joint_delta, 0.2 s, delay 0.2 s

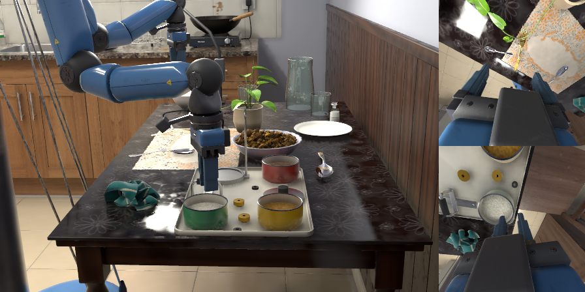R joints 47 7 91 0 -97 -45, 354 -509 118, 0 0 -100, -4 -100 0, 26. L joints 16 18 96 0 -115 -16, 515 343 234, 0 0 -100, 0 -100 0, 94. Torso joints 788. Base. Camera 45 -1526 525, 30 91 -29, 95 -32 -3

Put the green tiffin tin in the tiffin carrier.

R501506461500531499500 L500500500500500500500 B500500500
